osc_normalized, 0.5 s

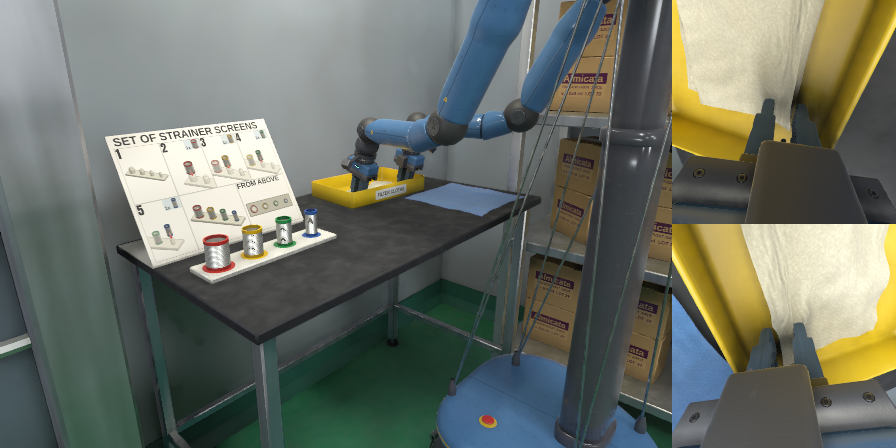R 590 -104 823, 26 -3 -97, 96 -9 26, 22. L 609 111 824, 26 -2 -96, -96 9 -26, 22. Base. Camera -396 1172 1223, 68 -65 -32, -70 -72 -2

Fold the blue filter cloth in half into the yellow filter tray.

[-0.012, 0.001, 0.079, 0.000, 0.000, 0.000, 0.54, -0.012, 0.003, 0.073, 0.000, 0.000, 0.000, 0.54, 0.000, 0.000, 0.000]
